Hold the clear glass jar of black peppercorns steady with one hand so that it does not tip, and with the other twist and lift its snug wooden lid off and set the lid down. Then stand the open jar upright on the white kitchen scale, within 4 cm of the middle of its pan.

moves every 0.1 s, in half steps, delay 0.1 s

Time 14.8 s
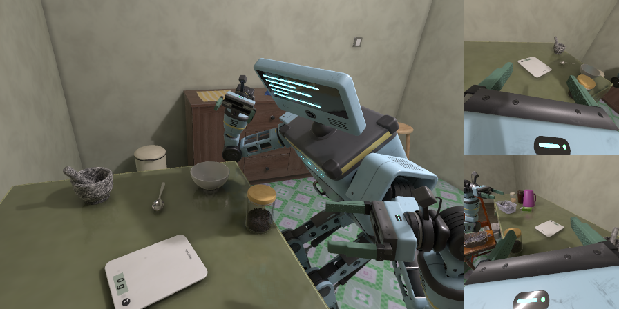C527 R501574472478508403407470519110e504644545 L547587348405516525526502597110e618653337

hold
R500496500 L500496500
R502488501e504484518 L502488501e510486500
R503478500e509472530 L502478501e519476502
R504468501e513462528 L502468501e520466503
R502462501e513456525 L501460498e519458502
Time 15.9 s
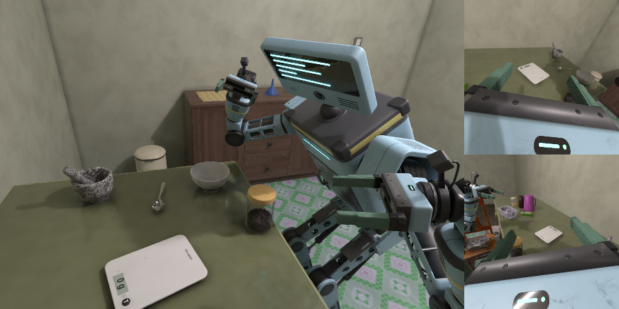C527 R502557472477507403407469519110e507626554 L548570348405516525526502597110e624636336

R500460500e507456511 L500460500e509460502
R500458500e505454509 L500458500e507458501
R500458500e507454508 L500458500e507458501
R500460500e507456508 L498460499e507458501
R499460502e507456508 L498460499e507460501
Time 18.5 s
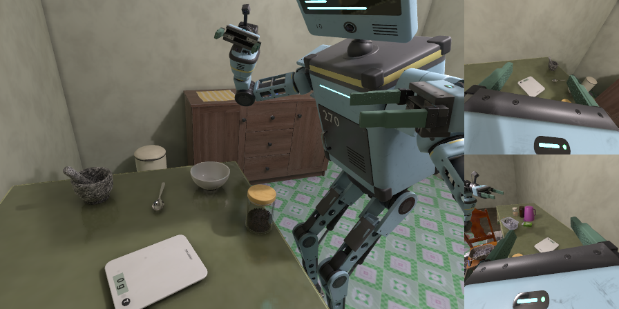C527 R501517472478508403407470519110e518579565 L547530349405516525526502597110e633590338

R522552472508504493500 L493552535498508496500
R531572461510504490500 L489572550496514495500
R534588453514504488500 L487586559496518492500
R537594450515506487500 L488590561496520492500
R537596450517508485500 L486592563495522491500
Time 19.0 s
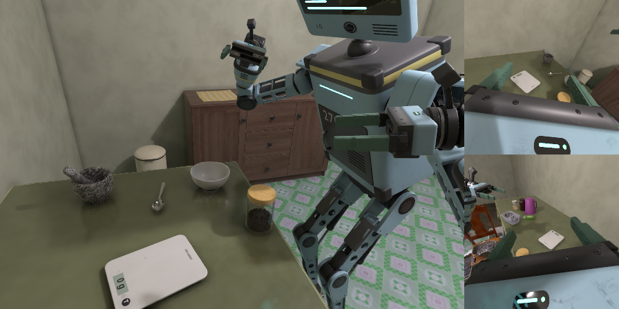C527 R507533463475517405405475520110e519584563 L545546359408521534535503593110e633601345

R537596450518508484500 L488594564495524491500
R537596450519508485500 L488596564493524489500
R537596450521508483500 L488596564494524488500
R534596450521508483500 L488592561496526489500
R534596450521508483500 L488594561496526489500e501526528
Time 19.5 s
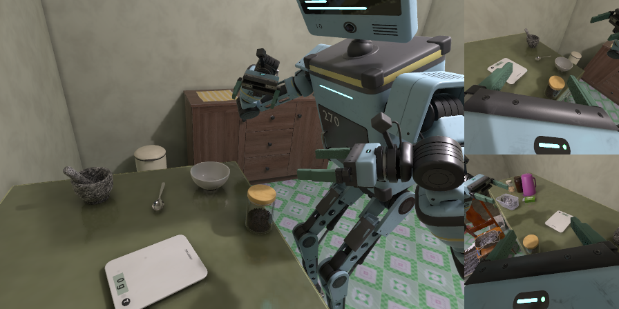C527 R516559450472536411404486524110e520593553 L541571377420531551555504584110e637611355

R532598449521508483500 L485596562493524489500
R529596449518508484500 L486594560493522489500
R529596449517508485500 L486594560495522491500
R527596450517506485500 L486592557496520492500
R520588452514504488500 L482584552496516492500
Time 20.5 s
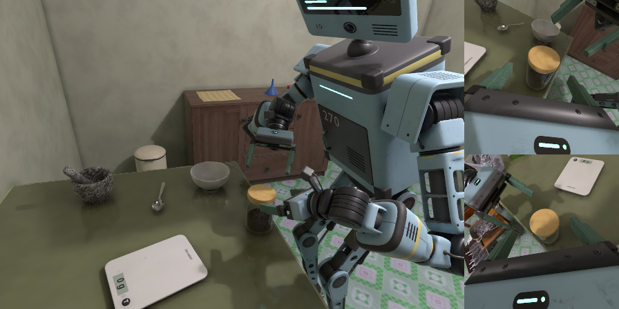C527 R527603426475564428406500533110e529609530 L533613404446545571580500560110e634621366

hold
hold
R498504496 L496514505
R495510491 L490532513
R492518484 L483558525
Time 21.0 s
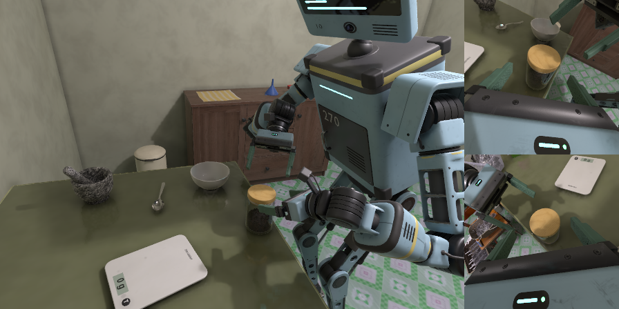C527 R527604425475564428406500533110e530609530 L533615405446545571580500560110e633621367

R490524477 L477576536
R489532471 L472578542
R488534470 L471570543
R488530476 L473554538
R490526480 L477540533e484516533
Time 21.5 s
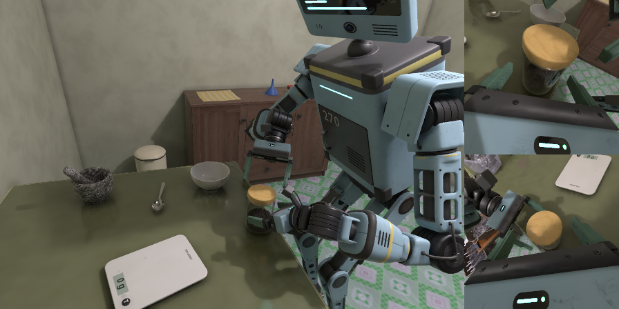C527 R525611419475564428406500533110e531611527 L527633415447545572580500560110e632626376

R495522484 L482526524
R497518488 L488514516500498500460
R496512492 L494506505500498500460
R496508495 L499502502500500500460
R500504497 L500500500500500500460
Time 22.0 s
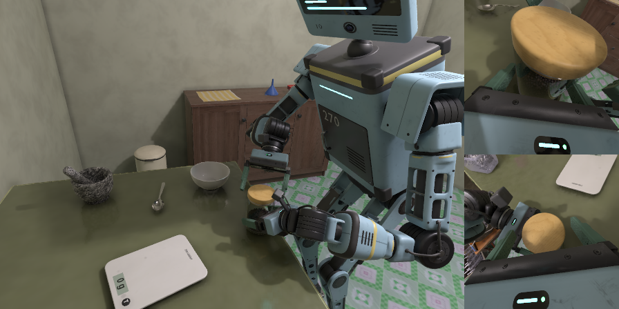C527 R523616415475564428406500533110e533612525 L522639420446545571580500560091e629629381

L500498500500500500490
L500498500500500500490
L500498500500500500490
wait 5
L500496500
hold
hold
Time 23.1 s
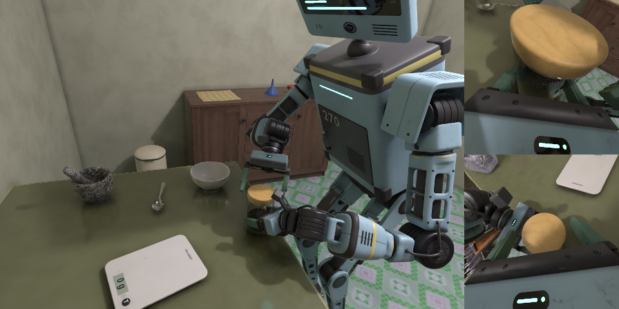C527 R523617415475564428406500533110e533612525 L522640420446545571580499560084e629629381

hold
R500500500500500500460
R499500502500500500460
R500500500500498500460
R500498500500496500460
R503500500500490500490
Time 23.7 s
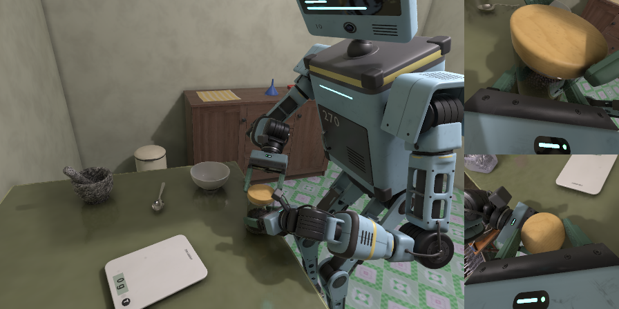C527 R523617415475564428405500532083e533612525 L522639420446545571580500560084e628628381

R503498500498486499490
R503498500498482499490
R503496500500478500500 L502498501
R506496499500474500500
R506494499500470500500
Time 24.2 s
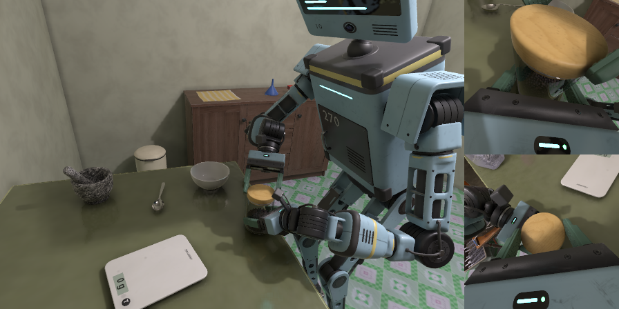C527 R523617414482564426403500524083e531610527 L522639420444546569577500563084e629629382

R507492501500466500500
R505492504500464500500
R500492500498472499500
R502488501498474499500
R502484501500478500500
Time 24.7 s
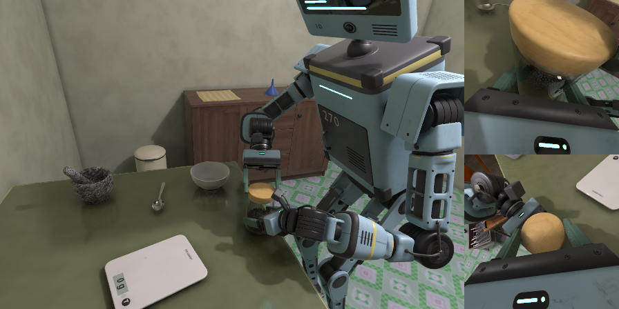C527 R524615414501564423400500498083e525605530 L522639420446545571580500560084e628628381

R502484501500484500500e480476500
R500484500500490500500e486480499
R502484501500494500500
hold
hold
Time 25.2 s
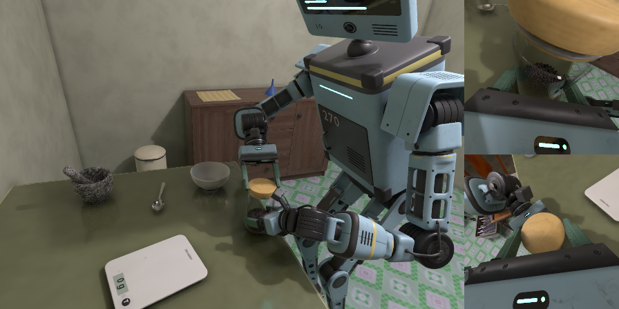C527 R524611414512564424401500485083e521599530 L522639420446545571580500560084e628628381

R500500500
hold
R497500500
R484498498
R465496496500502500500
R438496492
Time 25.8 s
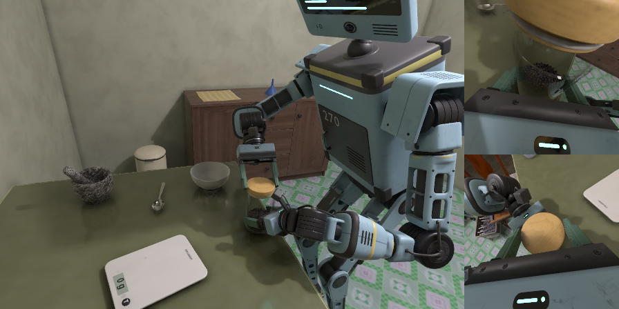C527 R522610414512564424401500485083e521599529 L522639420446545571580500560084e628628381

R415498489500504500500
R397506486500506500500
R393520485500506503500
R401542487500506503500
R413562488500506500500
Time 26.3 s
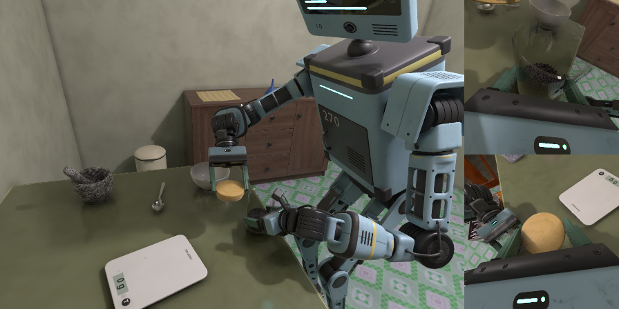C527 R497613411509564424401500488083e518594525 L522639420446545571580500560084e629628381

R435580492500506500500
R458586495499506502500
R480582497
R491574498500504500500
R497560500
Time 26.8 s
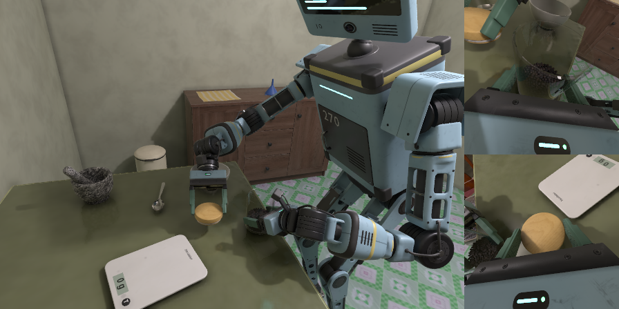C527 R485633409506564423400500492083e521597518 L522639420446545571580500560084e628628381

R499548502
R500530500
R501520498
R500510500
hold
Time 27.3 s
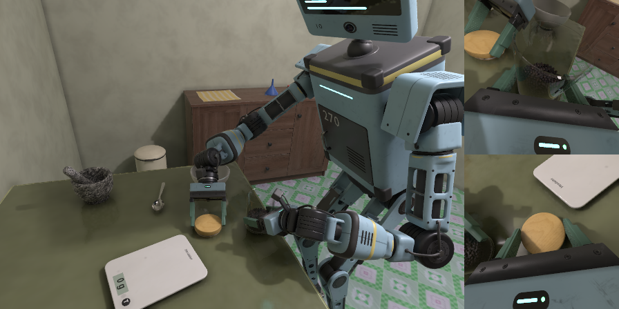C527 R484643409506564423400500493083e524601515 L522639420446545571580500560084e628628381

hold
R502504501
R502508501
R500500500 L500500500
hold
hold
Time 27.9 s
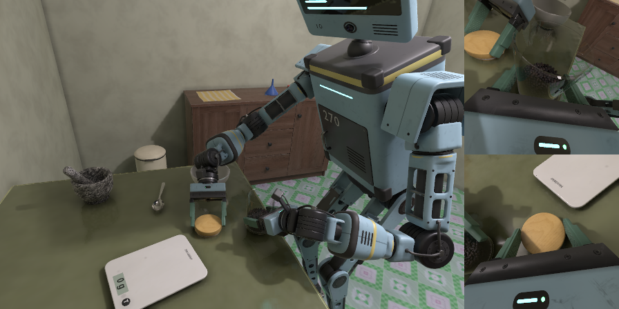C527 R484643409506564423400500493083e524601515 L522640420446545571580500560084e629628381

hold
hold
hold
R500500500500500500527
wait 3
R500498503
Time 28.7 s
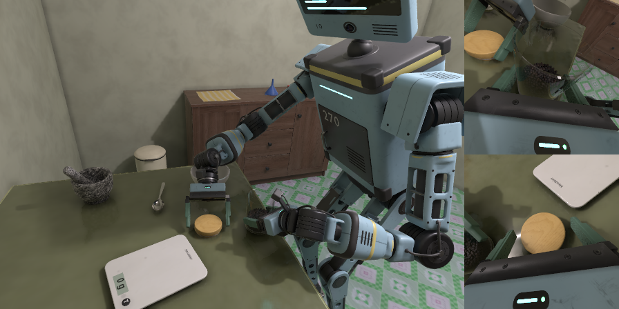C527 R484643409506564423400500493110e524601515 L522640420446545571580500560084e628628381

R499488507
R499474514 L500496500
R499452527 L498486499
R498436544 L492474494
R497424559 L472464481500494500500
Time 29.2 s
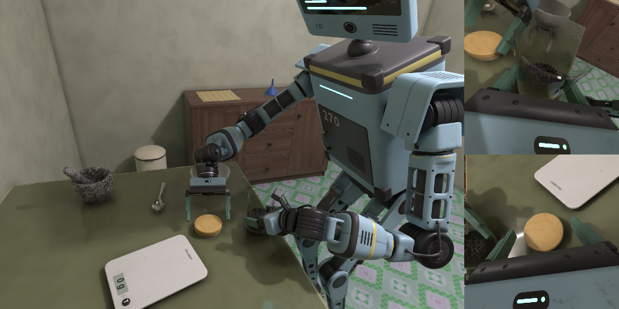C527 R484638413505564423400500493110e522600520 L522639420446545571580499560084e628628381

R496420568 L452458467500488500500
R495422572 L431462451500480500500
R495430572 L416470439500474500500e442496500
R496442563 L409478434502470501500e439496506
R495452552 L408484433500466503500e441494507
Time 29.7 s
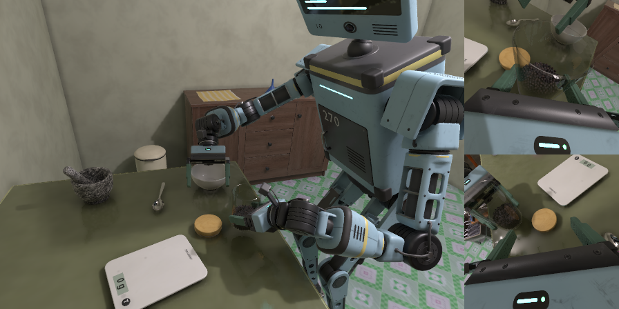C527 R483618430505564423400500494110e518594539 L508630410438546564571499570084e617627378

R497466536 L407490430499464502500e441492510
R497478523 L407492430500464500500e439490513
R499490512 L407494430500464500500e436488514
L409496431500464500500
L412498434499466502500
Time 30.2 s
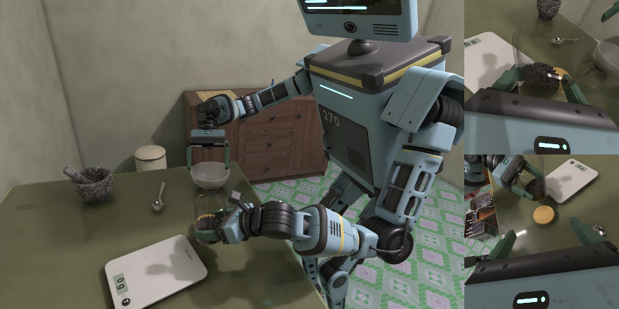C527 R482609439505564423400500494110e517591547 L483627393421545541546499589084e600624381

L418500436499470502500
L429504442500476500500
L434508448500480500500
L445514457499486502500
L457518467499492502500
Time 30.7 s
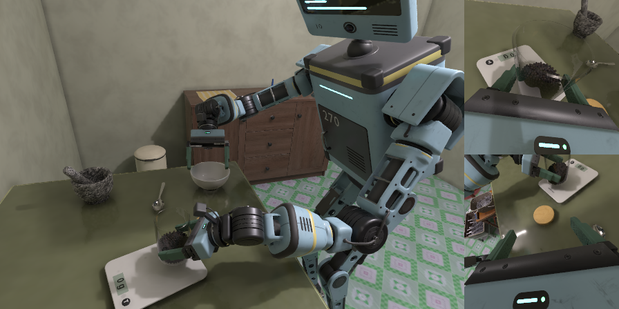C527 R482609439505564423400500493110e517591547 L461628377413545521523499597084e584618383

L474524478
L484526488
R502500501 L495524496
L500514500
hold
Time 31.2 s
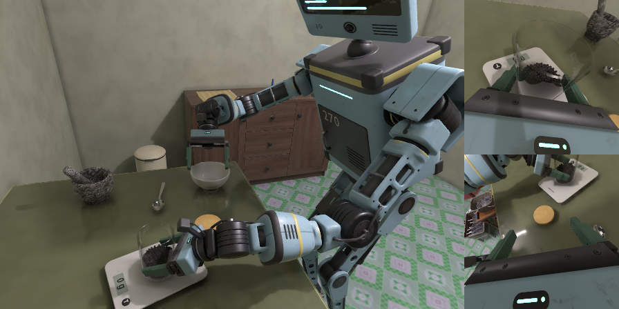C527 R482609439505564423400500493110e517591547 L454635372413545518520499598084e577613382

L501504498
hold
hold
L500500500
hold
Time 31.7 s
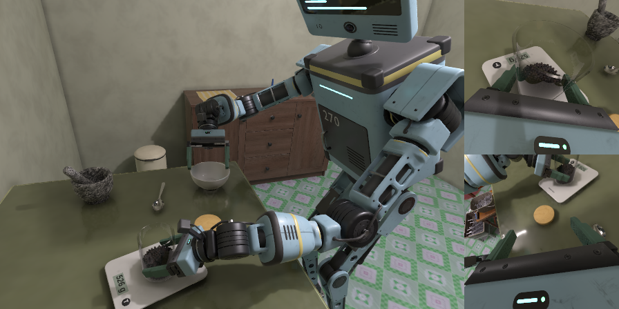C527 R482609439505564423400500493110e517591547 L454635372413545518520499598084e577613382

hold
hold
L500498500
hold
hold
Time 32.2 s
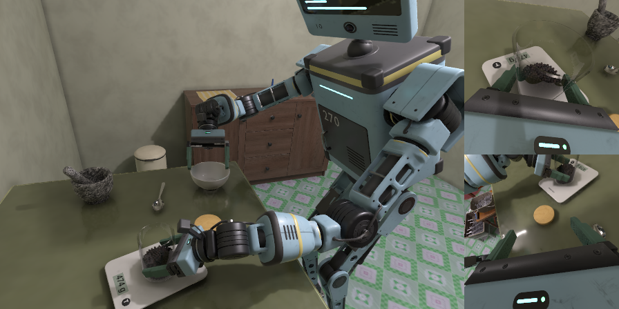C527 R482609439505564423400500493110e517591547 L454635372413545518520500598084e577613382

hold
hold
hold
hold
hold
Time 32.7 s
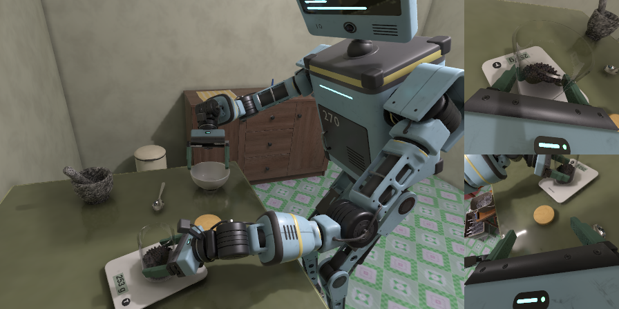C527 R482609439505564423400500493110e517591547 L454635372413545518520500598084e577613382

hold
L500500500500500500525
hold
hold
hold
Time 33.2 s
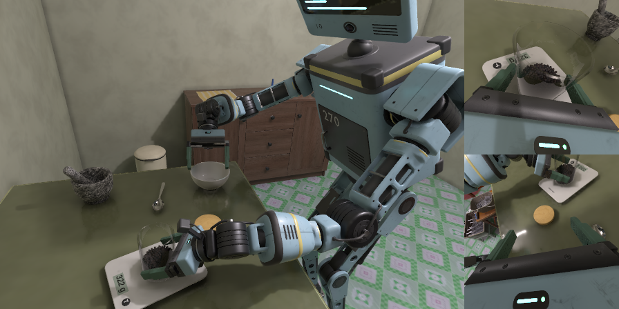C527 R482609439505564423400500493110e517591547 L454635372413545518520500598104e577613382

L506498499
L520494498
L539482492
L561466490
L574448487
